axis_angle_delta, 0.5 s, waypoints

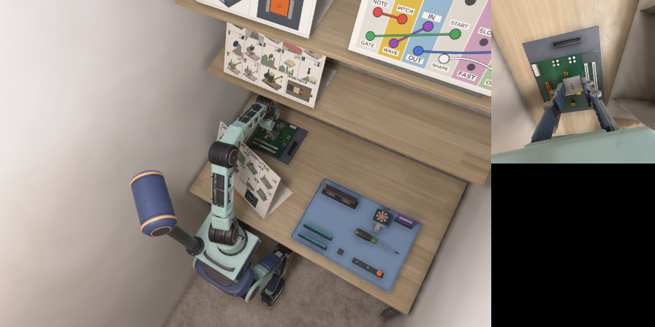R 590 97 106, 3 0 -100, -100 -6 -3, 38. Base. Camera -117 -563 1800, 26 37 -89, 52 -83 -19

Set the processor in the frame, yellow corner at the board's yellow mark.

position: 2.0 3.7 -4.8; rotation: 0.02 0.41 -0.91 4.7; gripper: 3.5
base: 0.0 0.0 0.0
